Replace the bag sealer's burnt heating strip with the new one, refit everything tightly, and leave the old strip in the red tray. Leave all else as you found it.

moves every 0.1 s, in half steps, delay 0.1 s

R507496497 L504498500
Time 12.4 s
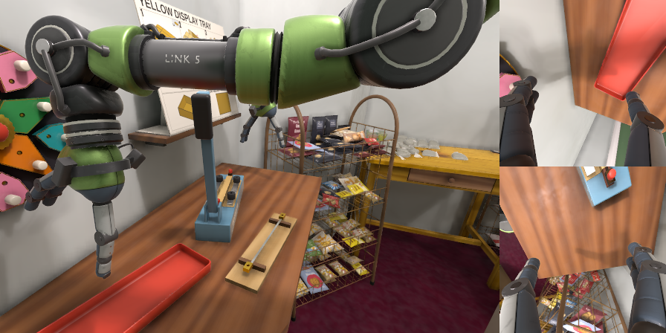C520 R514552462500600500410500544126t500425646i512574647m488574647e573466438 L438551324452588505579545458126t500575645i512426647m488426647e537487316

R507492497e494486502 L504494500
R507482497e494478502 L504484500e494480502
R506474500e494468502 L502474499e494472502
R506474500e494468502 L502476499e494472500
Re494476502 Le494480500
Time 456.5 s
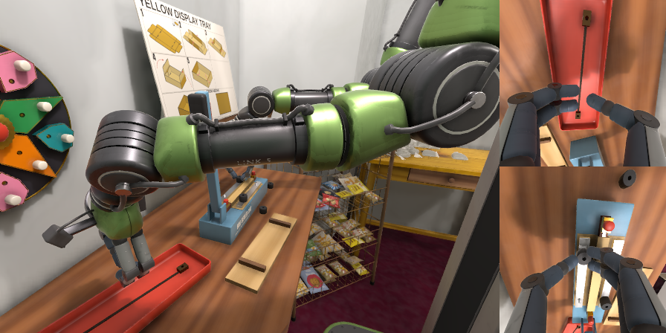C520 R495571429505600499598495481012t500485644i512514646m488514646e595503428 L452573329495600504425493565009t500514629i512487631m488487631e553501322

R505498503499566498500
R507498502499598498500
R507498502500622500500
R507500502500634500500
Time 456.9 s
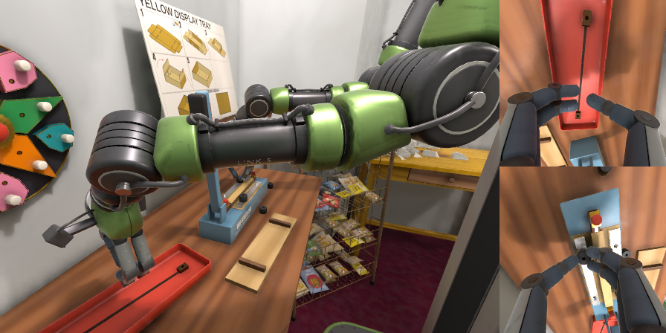C520 R495571429505600496583494445011t500485644i512514646m488513646e593502427 L452573329495600504425493565009t500514629i512487631m488487631e553501322

R507500502502640501500
R506498500502640499500
R506498500502640499500
R506498500502640499500
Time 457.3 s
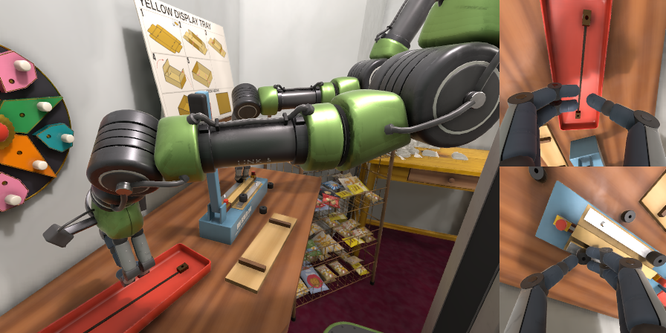C520 R495571429501600494517494402011t500485644i512514646m488513646e584498424 L452573329495600504425493565009t500514629i512487631m488487631e553501322

R506498498501640498500
R506498498501640498500
R504498499501640498500
R503498497499638498500
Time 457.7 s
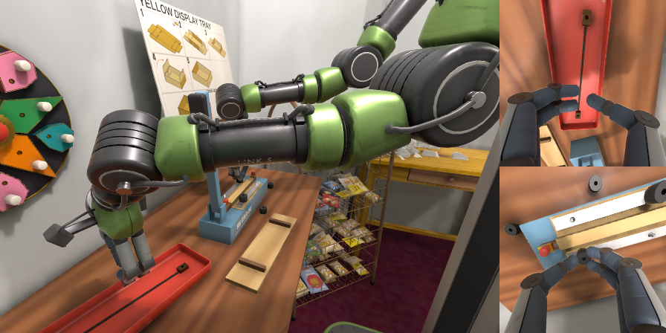C520 R495571429496600495440494420011t500485644i512514646m488513646e572491424 L452573329495600504425493565009t500514629i512487631m488487631e553501322

R503498497499638498500
R501498498499640498500
R501498498499640498500
R501498498500640500500
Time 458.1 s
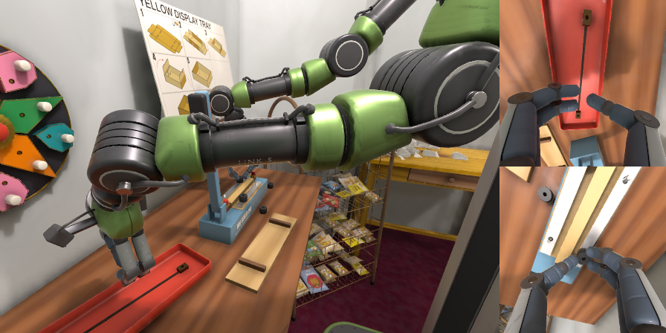C520 R496571429494600500401494489011t500485644i512514646m488513646e563485427 L452573329495600504425493565009t500514629i512487631m488487631e553501322

R499498498498640501500
R500498500498640501500
R500500500498640501500
R498500501498640501500
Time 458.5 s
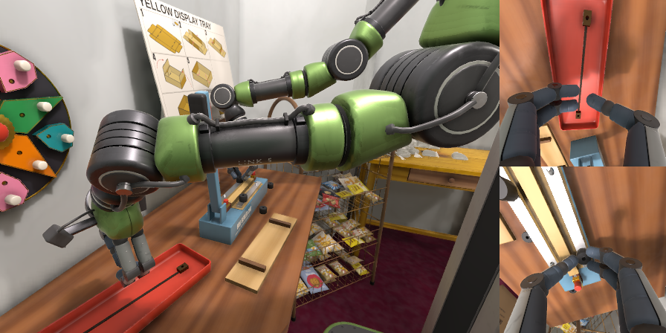C520 R496571429496600504424494564011t500485644i512513646m488513646e566487432 L452573329495600504425493565009t500514629i512487631m488487631e553501322

R498500501498640501500
R499498502498640501500
R499500502499640502500
R499500502499640502500
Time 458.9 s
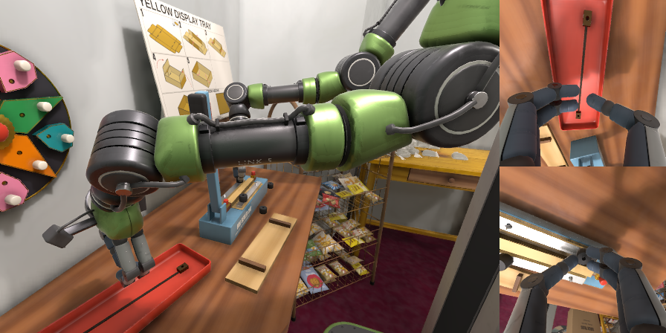C520 R495571428501600506495494600011t500485644i512513646m488513646e576494433 L452573329495600504425493565009t500514629i512487631m488487631e553501322

R499500504499640502500
R501500504499640502500
R501500504499638502500
R502500506501634502500
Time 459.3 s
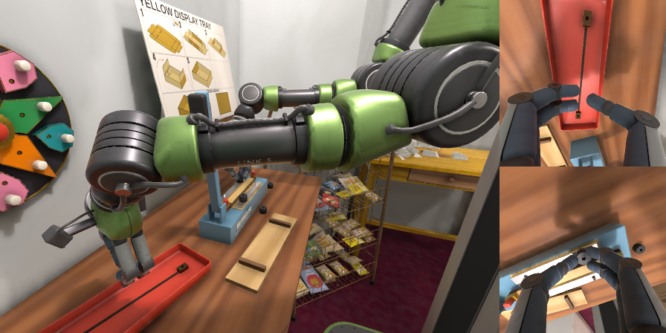C520 R495571428505600504569493572011t500485644i512513646m488513646e588500432 L452573329495600504425493565009t500514629i512487631m488487631e553501322

R501500504501618504500
R503500503501578504500
hold
hold
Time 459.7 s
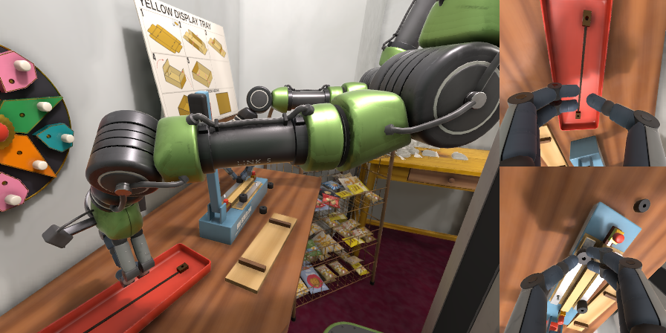C520 R495571429506600501598494519011t500485644i512513646m488513646e595503429 L452573329495600504425493565009t500514629i512487631m488487631e553501322

Rt500519492m500486494
Rt500515494i500488495m500489496
Rt500513495i500489495m500490496
R503500503500496500500t500506498i500495498m500495498
R503500503500486500500t500500499i500501500m500500499
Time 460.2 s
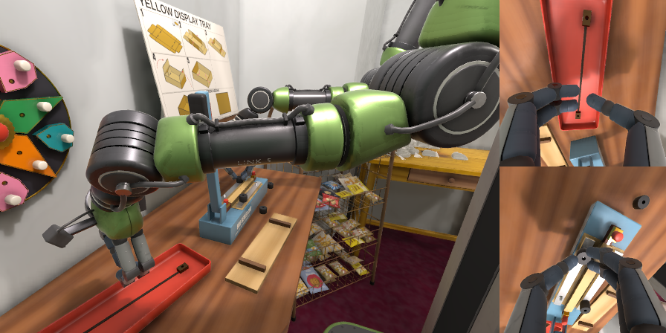C520 R495571429505600501598495517012t500484645i512513646m488513646e595503429 L452573329495600504425493565009t500514629i512487631m488487631e553501322

R504500501500462500500t500499500i500502500m500501500
R504500501500432500500t500498500i500503500m500503500
R504500501500406500500t500497500i500504500m500504500
R502498499498386501500m500504500
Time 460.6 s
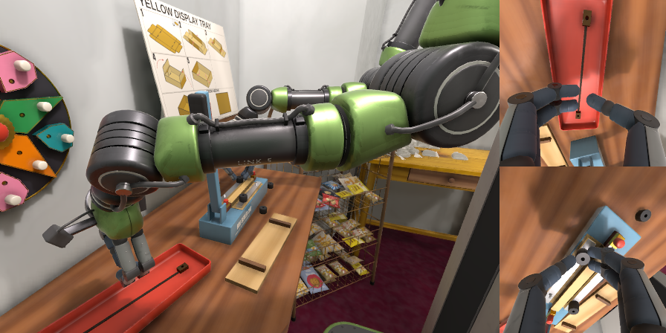C520 R495572429505600503591494541018t500481645i512516646m488515646e594503430 L452573329495600504425493565009t500514629i512487631m488487631e553501322

R502498499498378501500
R501496498498372501500t500500499m500501500
R502496499498372501500
R502496499498372501500
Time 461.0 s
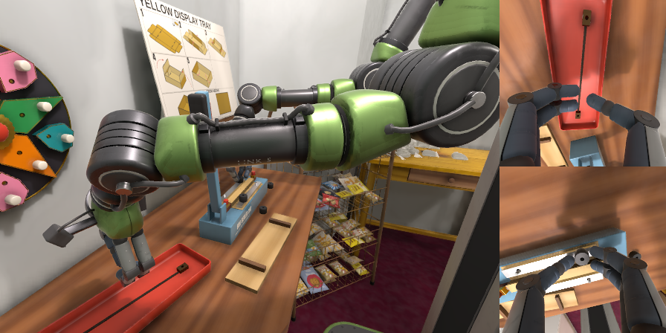C520 R495572429503600506541494591022t500479644i512519646m488518646e587500432 L452573329495600504425493565009t500514629i512487631m488487631e553501322

R502498499498372501500i500501500m500502500
R502498501498372501500t500500501i500502500
R504498499498372499500t500499501
R504496501499372498500
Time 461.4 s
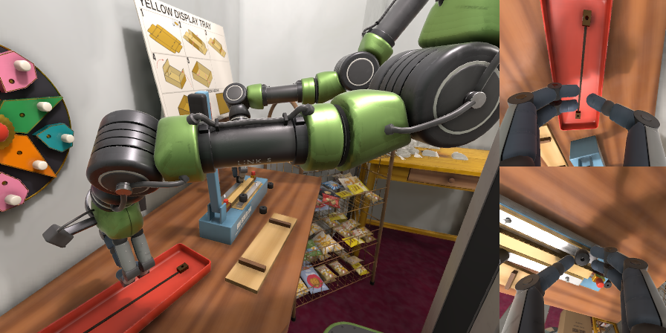C520 R495572429498600505467494594024t500479644i512520646m488520646e576494434 L452573329495600504425493565009t500514629i512487631m488487631e553501322

R504496499499372498500
R504496501500372500500m500501500
R504498501500372500500
R504498501499374498500
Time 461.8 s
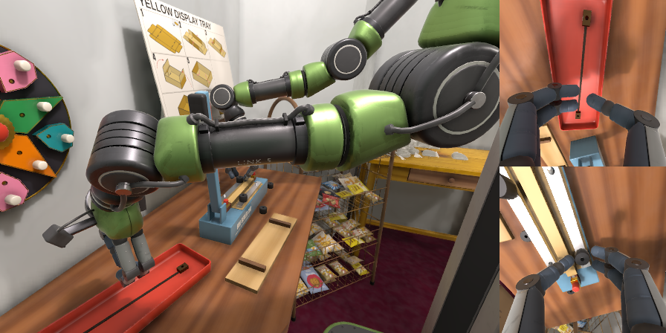C520 R495572429495600503411494546025t500479645i512521646m488521646e565487432 L452573329495600504425493565009t500514629i512487631m488487631e553501322

R504498501499374498500
R504498501500372500500
R504498501500372500500
R503498503502372499500
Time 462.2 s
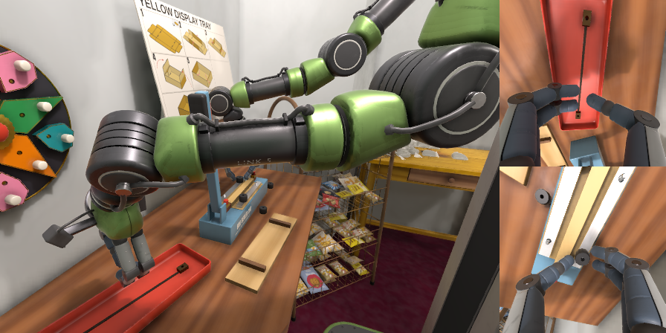C520 R495572429494600498404494473025t500479645i512521646m488521646e562484427 L452573329495600504425493565009t500514629i512487631m488487631e553501322

R503498503502372499500
R503498503502372499500
R505498503502372499500
R503498503502374499500
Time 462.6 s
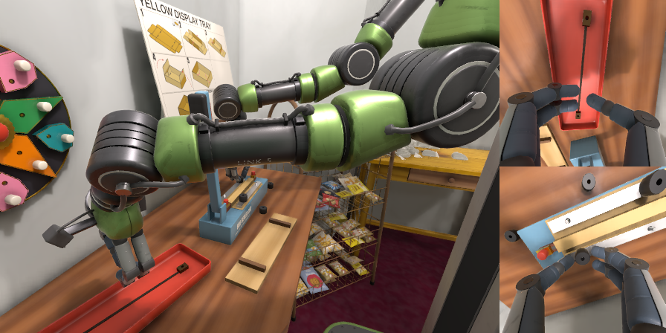C520 R495572429497600495449494414025t500478645i512521646m488521646e569490424 L452573329495600504425493565009t500514629i512487631m488487631e553501322

R502498501502402499500
R505498503501444502500
R504498501501478502500
hold
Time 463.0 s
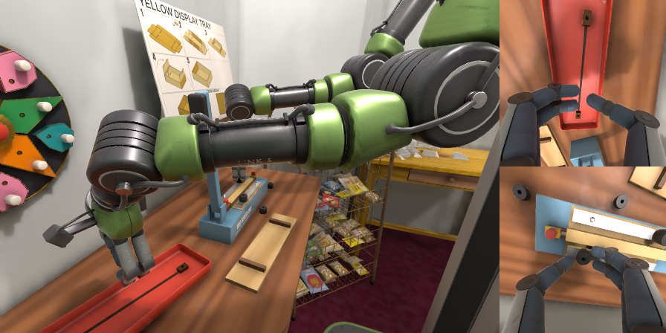C520 R495571429500600495498495400025t500478645i512521646m488521646e579495423 L452573329495600504425493565009t500514629i512487631m488487631e553501322

hold
R502496499i500499500m500499500
R502496499500504500500t500504500i500496500m500496500
R502496501500524500500
R504498501498550501500i500496500m500496500
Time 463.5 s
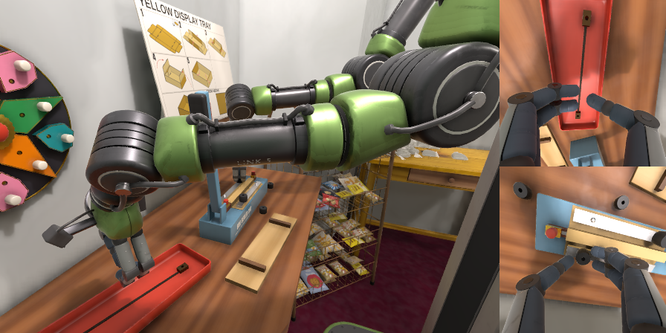C520 R495571429500600495499495400024t500479645i512520646m488520646e579496423 L452573329495600504425493565009t500514629i512487631m488487631e553501322

R504498501498584501500t500504500i500496500m500496500
R504498499500610500500t500499500i500496500m500496500
R504498499500624500500t500501500i500499500m500499500
R504498499499630498500t500509497i500495498m500495498
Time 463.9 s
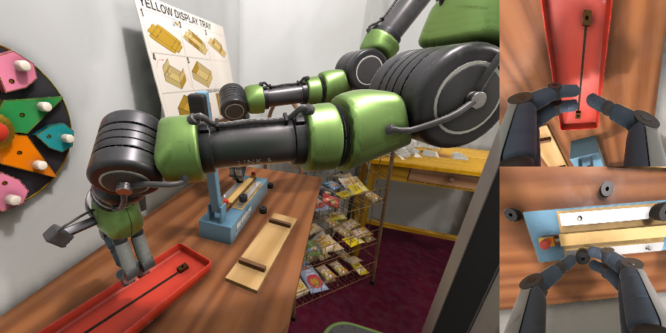C520 R495571429497600495458494409017t500481645i512515646m488515646e573492423 L452573329495600504425493565009t500514629i512487631m488487631e553501322

R504498501499632498500t500518492i500490495m500489495
R504496501499632498500i500490496
R504496499500632500500t500517492i500490496
R502496499500634500500t500518492i500489495m500489495
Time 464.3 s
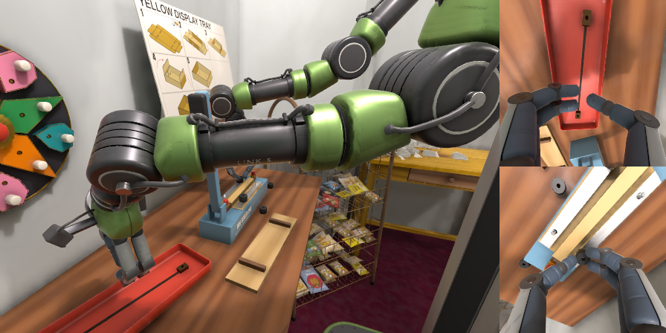C520 R496572429495600498407494464012t500484644i512512645m488513645e564486426 L452573329495600504425493565009t500514629i512487631m488487631e553501322

R502498499500634500500t500512496i500492497m500491497
R502502501498634501500t500507498i500494498m500493498
R502502501498634501500t500508498
R502504501498630501500t500509497i500493498m500491497
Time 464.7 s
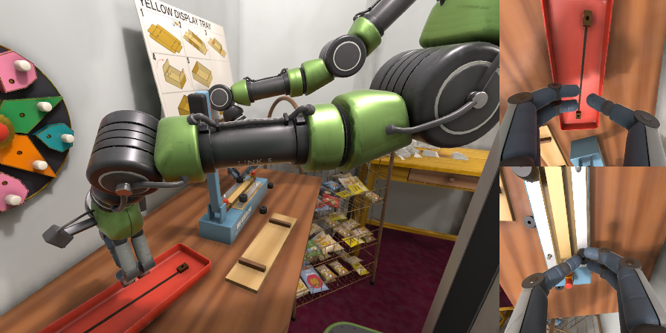C520 R495571428495600503408494540005t500489642i512510644m488513645e564486431 L452573329495600504425493565009t500514629i512487631m488487631e553501322

R503506503498606501500
R505506503498578501500t500509496i500493497m500489496
R506506505500558500500t500510495m500488495
R507506504500550500500
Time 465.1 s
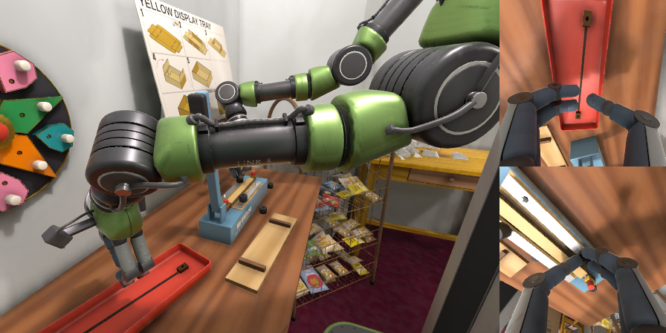C520 R495570428498600505451495587004t500490642i512507644m488514646e571491433 L452573328495600504425493565009t500514629i512487631m488487631e553501322

R507506504500546500500t500511495i500495497m500487495
R507506504501546502500t500512494i500495496m500486494
R509506503501546502500t500513494i500495497m500485494
R504498501500496500500i500495497m500484494
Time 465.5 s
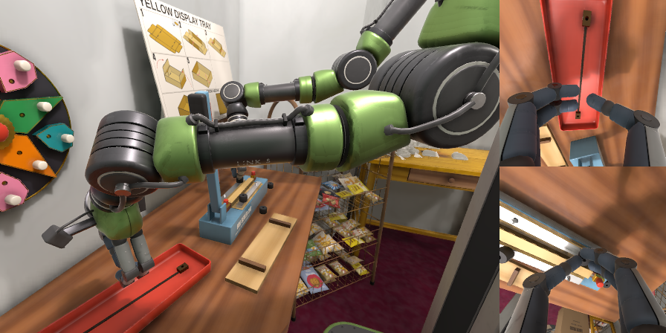C520 R494571428499600505476495597002t500491642i512505643m488515646e575493434 L452573329495600504425493565009t500514629i512487631m488487631e553501322

hold
hold
hold
hold
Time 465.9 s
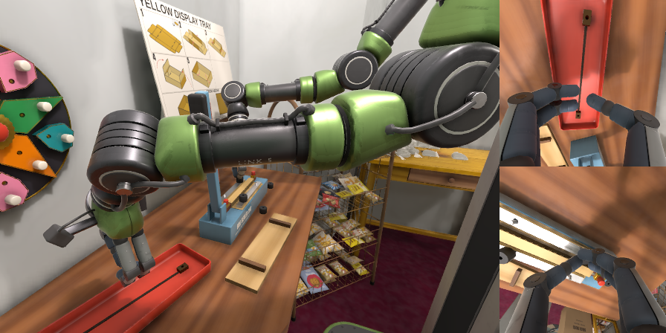C520 R495570428500600505475495597000t500491642i512501641m488515646e574493433 L452573329495600504425493565009t500514629i512487631m488487631e553501322

R501500504501516502500
R501500504501534502500t500515492i500496498m500482492
R501500502500548500500t500516491
R499500502498550501500m500481492
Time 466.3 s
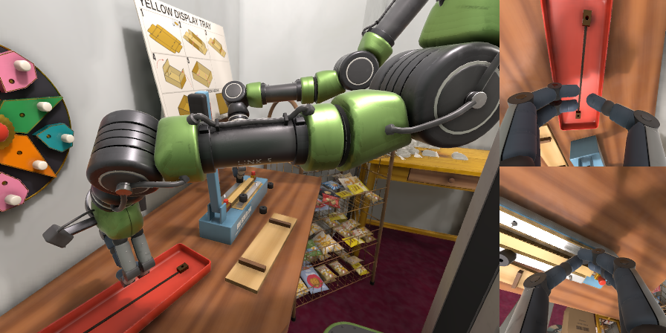C520 R495570428500600505483495598000t500491642i512501641m488515646e576494433 L452573329495600504425493565009t500514629i512487631m488487631e553501322

R499500502499536502500
hold
R497498503
hold
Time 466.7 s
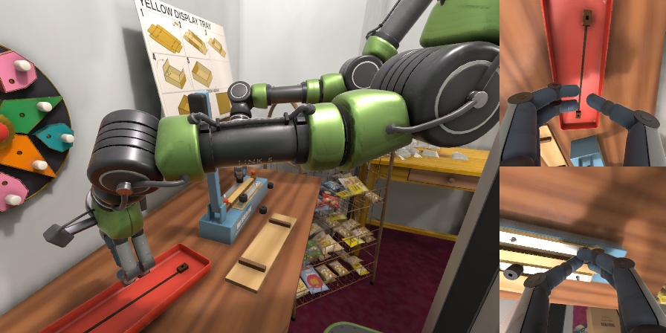C520 R495570428501600504505496600000t500492641i512501641m488514646e580496433 L452573329495600504425493565009t500514629i512487631m488487631e553501322

hold
R500498506501492502500t500512493i500499499m500484493
R502498508501480502500t500502499i500507503m500493497
R502500508501450502500t500490503i500517505m500503500
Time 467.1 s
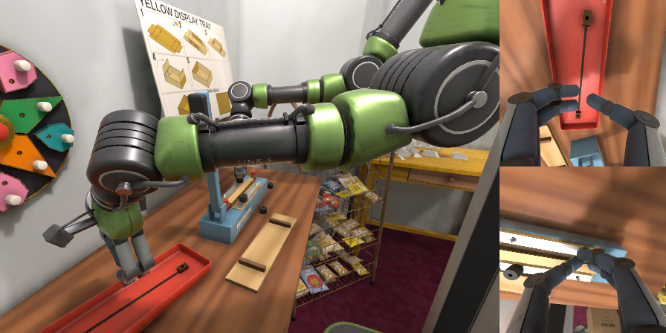C520 R495570428501600505503495600000t500492641i512501641m488514646e580496433 L452573329495600504425493565009t500514629i512487631m488487631e553501322

R502500508501422502500t500486504i500520506m500508501
R502500506501394502500t500485505i500517505m500510502
R505504503500378500500t500488503i500515504m500507501
R504500501500370500500t500496501i500506501m500503500
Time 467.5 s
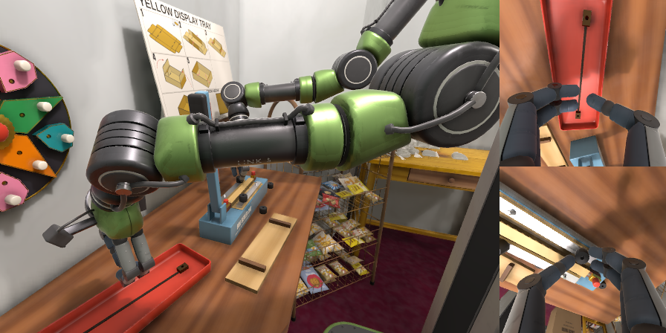C520 R495571429497600505458494591024t500478646i512519647m488520646e574493434 L452573329495600504425493565009t500514629i512487631m488487631e553501322

R506498498500368500500t500501500i500501500
R506498500500368500500
R504498501499368498500
R504498501501368498500
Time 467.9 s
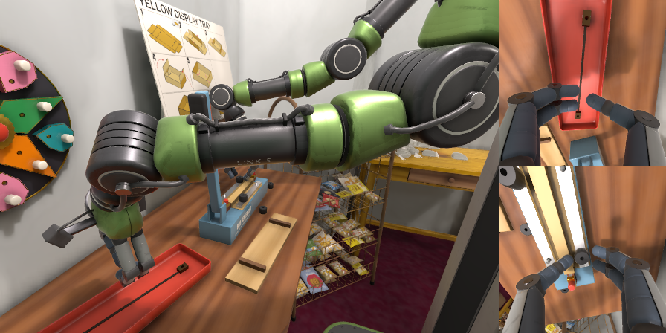C520 R495571429494600502406494535028t500477646i512522647m488522646e565486431 L452573329495600504425493565009t500514629i512487631m488487631e553501322

R502498501501366498500i500499500
R504500501502366499500
R505500503500374500500
R505498503500410500500
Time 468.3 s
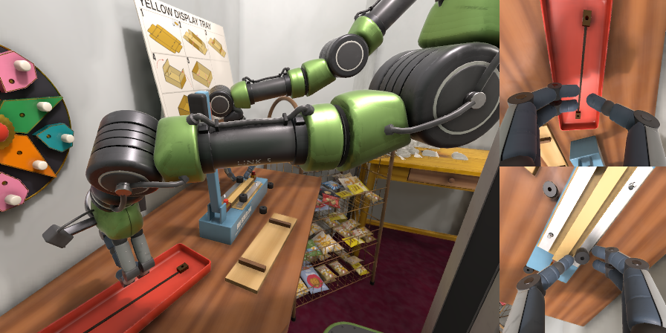C520 R495572429495600498409494458027t500478646i512522647m488522646e563485427 L452573329495600504425493565009t500514629i512487631m488487631e553501322

R505498503
R504498501502484499500
hold
hold
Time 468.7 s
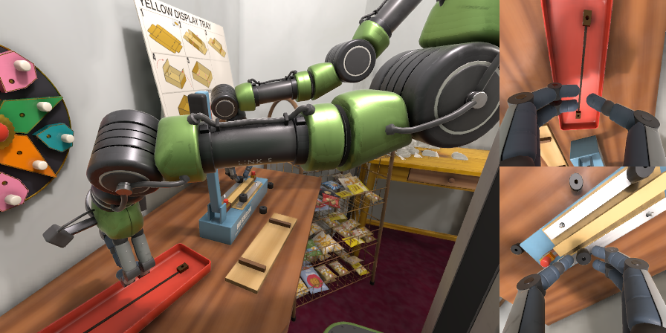C520 R496571429496600496426495433027t500478646i512521647m488522646e567488425 L452573329495600504425493565009t500514629i512487631m488487631e553501322

hold
Rt500506500i500494500m500496501
R502496501500504500500
R502496501500524500500t500506499m500496500
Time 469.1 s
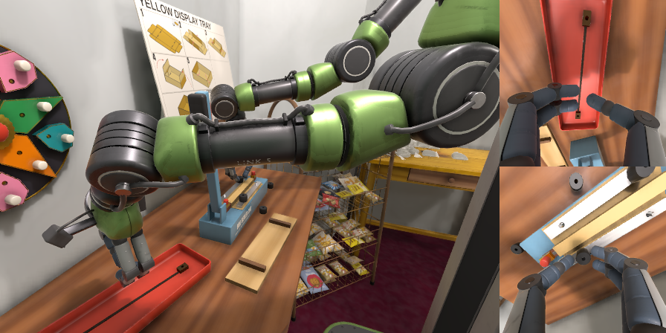C520 R495571429496600497425495433023t500480646i512519647m488521647e567488424 L452573329495600504425493565009t500514629i512487631m488487631e553501322

R502496499498550501500t500501500i500495500m500494500
R502498499498582501500t500506498i500496499m500496499
R504498499500608500500t500515494i500490496m500490496
R502498499500624500500t500522490i500486494m500486494
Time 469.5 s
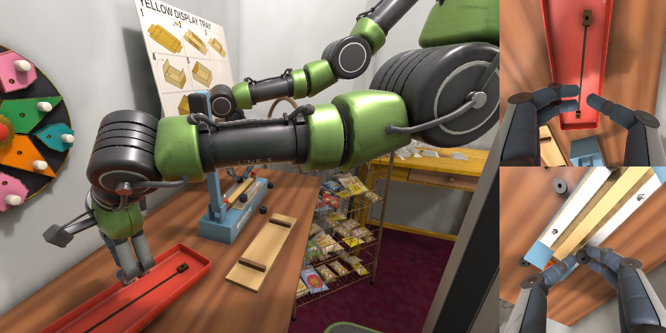C520 R495571429495600498408495461015t500482646i512514647m488515647e564486426 L452573329495600504425493565009t500514629i512487631m488487631e553501322

R502498499500630500500t500523489i500486494m500486494
R501498498500630500500t500523489i500486494
R499498498498628501500t500522490m500490496
R500500500498604501500t500518492i500488495
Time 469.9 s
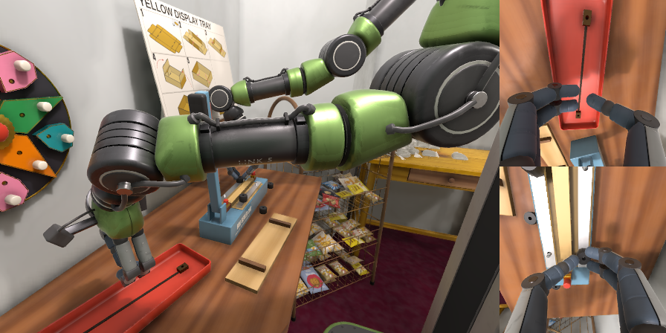C520 R495571428495600502406494533005t500490643i512511645m488513645e563485430 L452573329495600504425493565009t500514629i512487631m488487631e553501322

R501502504498578501500i500489495
R503500503500484500500
Rt500515492i500489494m500486494
hold
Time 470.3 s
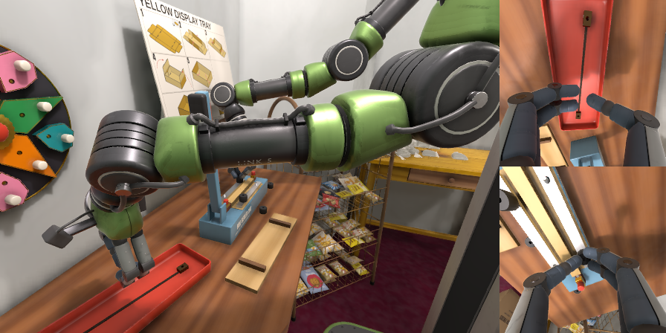C520 R495570428496600503418495557004t500490643i512508645m488514646e566487432 L452573328495600504425493565009t500514629i512487631m488487631e553501322

hold
hold
R504502505501516502500t500517491i500489494m500484493
R503502503501534502500t500519490i500487493m500483492
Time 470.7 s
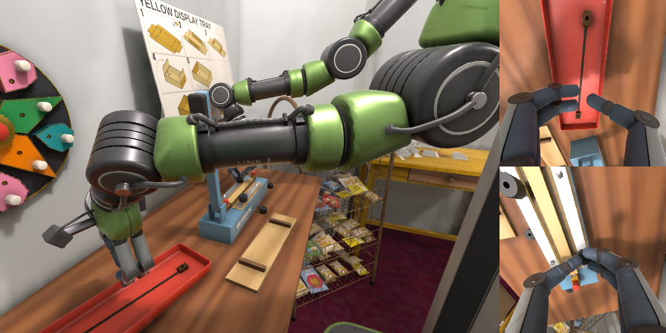C520 R495570428496600503414495550004t500490642i512508644m488514646e565486431 L452573329495600504425493565009t500514629i512487631m488487631e553501322

R503502503500546500500
R504502505500548500500
R504502505500536500500m500482492
hold
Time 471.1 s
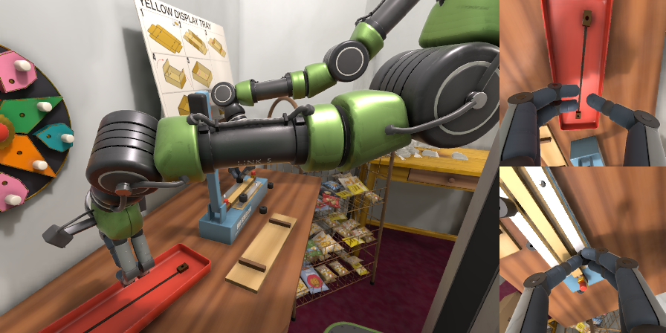C520 R495570428497600504429495570003t500491642i512507644m488515645e567488432 L452573329495600504425493565009t500514629i512487631m488487631e553501322

Ri500489494
hold
hold
R506502507500492500500t500516491i500492495m500484493
R507502508500480500500t500505497i500501499m500493497
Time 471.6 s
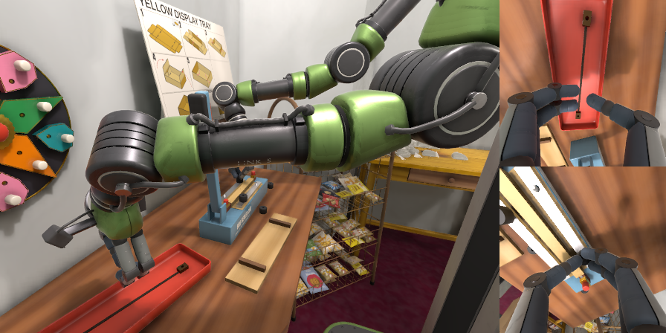C520 R495570428497600504432495574003t500491642i512506644m488515645e568489432 L452573329495600504425493565009t500514629i512487631m488487631e553501322

R507502508500450500500t500492502i500511502m500503500
R507502510500422500500t500487503i500515503m500507501
R507502508500394500500t500486504i500517504m500508502
R506504507500378500500t500486504i500509502
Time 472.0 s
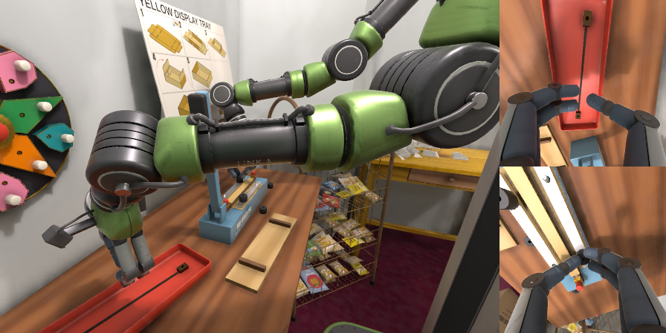C520 R495570428496600503417495556011t500487643i512513645m488516645e565487432 L452573329495600504425493565009t500514629i512487631m488487631e553501322

R504500501500370500500m500502501
R504498501502368499500t500499500
R504498501502366499500t500503499
R504498501502366499500
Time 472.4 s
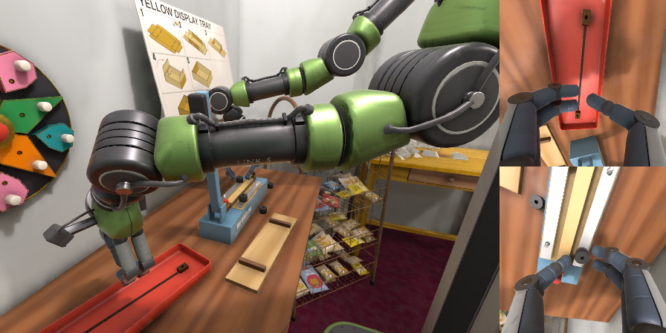C520 R495571429494600499401494486031t500474646i512522647m488522647e563484428 L452573329495600504425493565009t500514629i512487631m488487631e553501322

R504498501500366500500
R503500503500368500500
R503500503502368499500
R503500503502374499500
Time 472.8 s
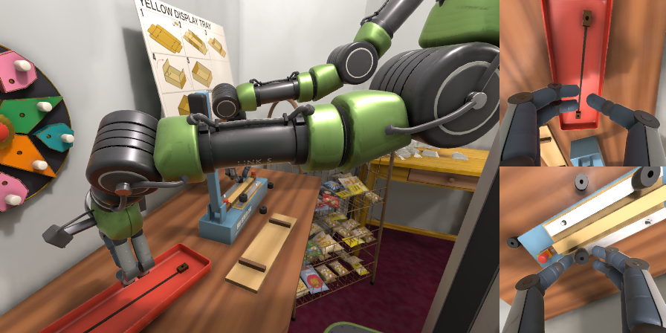C520 R495571429496600495440494420027t500477645i512522647m488521647e570490424 L452573329495600504425493565009t500514629i512487631m488487631e553501322

R504498501502410499500
R505498503
hold
hold
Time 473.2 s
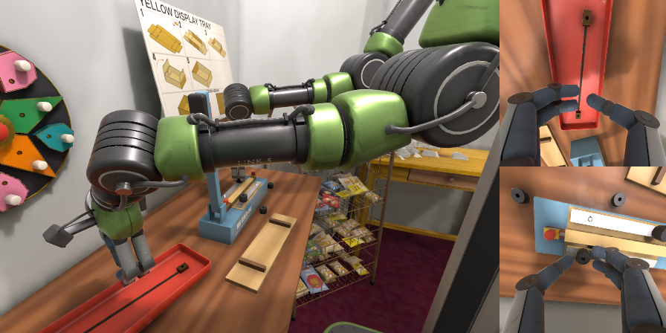C520 R495571429500600495494495400027t500477645i512522647m488521647e578495423 L452573329495600504425493565009t500514629i512487631m488487631e553501322

hold
Rt500504500i500496500m500495500
R504498501500504500500t500505500i500495500m500494500
R504496501500524500500t500505500i500495500m500494500
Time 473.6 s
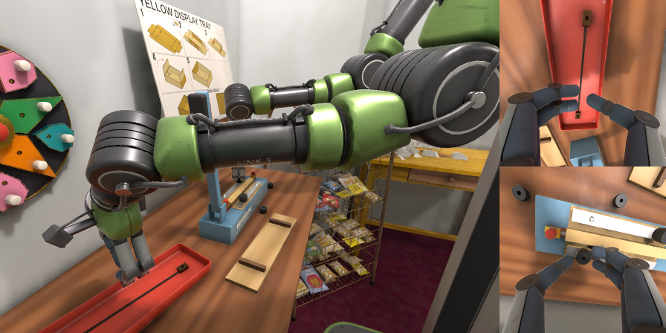C520 R495571429500600495495495400026t500478645i512521647m488521647e579495423 L452573329495600504425493565009t500514629i512487631m488487631e553501322

R504498501500550500500t500505500i500495500m500495500
R502498501500582500500t500504499i500497499m500496499
R502498501500608500500t500510496i500493497m500491496
R504498499500624500500t500513494i500492496m500490495
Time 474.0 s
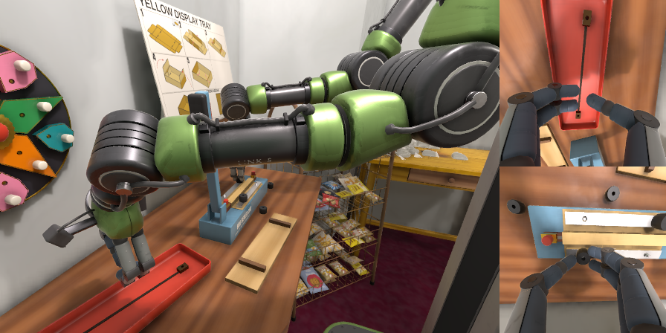C520 R495571429499600495471495404016t500482646i512516647m488515647e575493423 L452573329495600504425493565009t500514629i512487631m488487631e553501322

R506498498500630500500t500514494i500491497m500490496
R506498498500630500500t500514494
R506500498499626498500t500509497i500496500m500498500
R504502499499604498500t500502499i500499499
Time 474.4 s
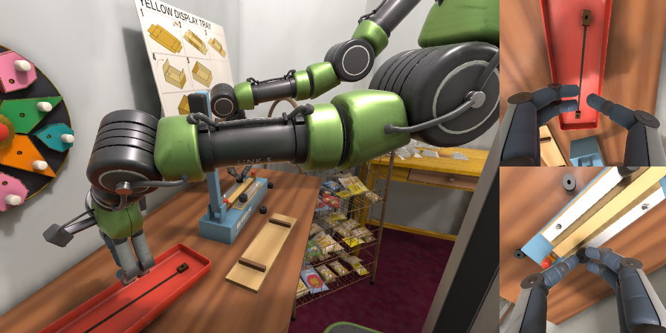C520 R495571429495600497414494449005t500489642i512512645m488511645e566487425 L452573329495600504425493565009t500514629i512487631m488487631e553501322

R502504499499576498500t500502500i500497499m500497499
R502504499498556501500t500503499m500496498
R504504499498546501500t500504499i500496499m500495498
R504504499498544501500i500495498m500495498
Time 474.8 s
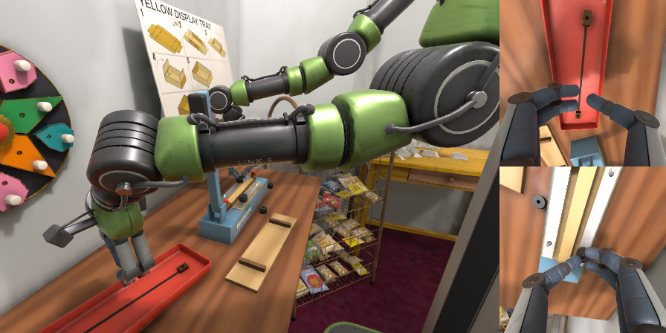C520 R495570429495600501400495498005t500489642i512512645m488511645e562484428 L452573329495600504425493565009t500514629i512487631m488487631e553501322

R503504497498548501500t500506498m500495498
R501504498501574502500i500494498m500494498
R501504498501596502500t500507497i500493497m500493497
R502504499501592502500t500508497i500493497m500492497
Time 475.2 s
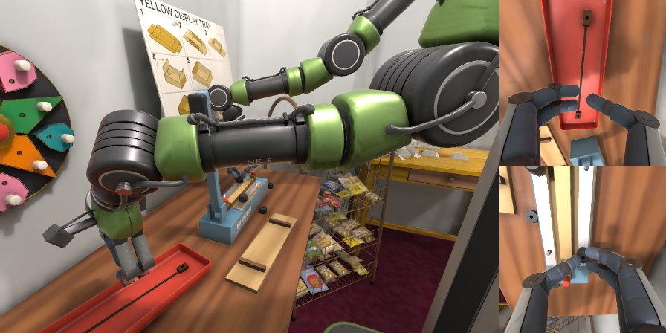C520 R496570429496600502404495528005t500489642i512512645m488512645e563484430 L452573329495600504425493565009t500514629i512487631m488487631e553501322

R502504501499574502500
R502504501499556502500t500509496i500492497m500490496
R502504501499548502500
R502504501501546502500t500511495i500491496m500488495
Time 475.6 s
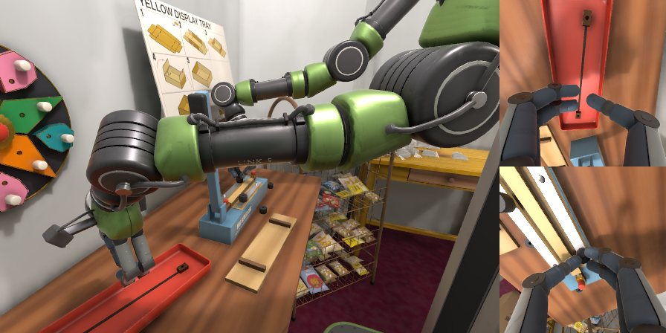C520 R495570428497600504428495569005t500489642i512511645m488512646e567488432 L452573329495600504425493565009t500514629i512487631m488487631e553501322

R503504503500544500500
R505504503500544500500t500512494i500491495m500487494
R505504503501544502500
R506504505501546502500t500514493i500491495m500485493
